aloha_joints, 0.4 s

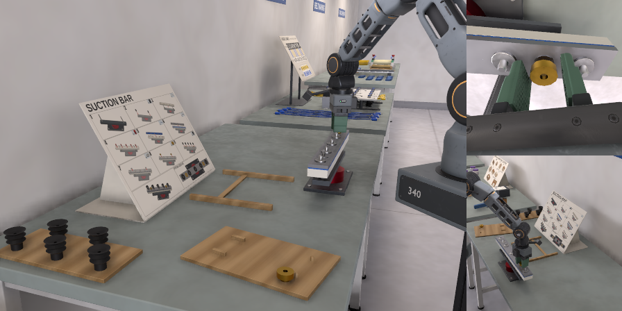R joints 90 33 101 0 47 -59, 61 -468 136, 0 0 -100, -50 -86 0, 38. Torso joints 541. Base. Camera 927 611 416, -41 -87 -27, -91 42 0
[1.567, 0.569, 1.759, -0.004, 0.817, -1.037, 0.40, 0.541, 0.000, 0.000, 0.000]

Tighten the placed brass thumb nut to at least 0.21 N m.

[1.566, 0.568, 1.760, -0.005, 0.814, -1.918, 0.40, 0.541, 0.000, 0.000, 0.001]
